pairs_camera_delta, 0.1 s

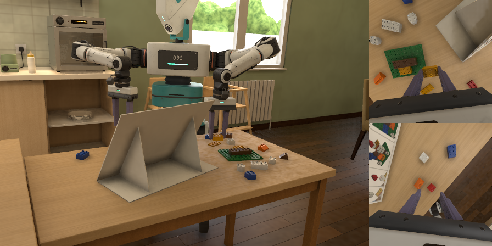R -266 6 1362, -4 97 25, -85 -17 50, 62. L 143 54 1373, -5 97 26, -97 1 -24, 46. Base. Camera 482, 4 -97 -26

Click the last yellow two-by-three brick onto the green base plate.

R: position x=+0 y=+0 z=+0 | L: position x=+55 y=+7 z=-14 rotation rx=+0.0 ry=-0.9 rz=-0.5 grip=-10 | base forward=+0 left=+0 turn_left=+0.0
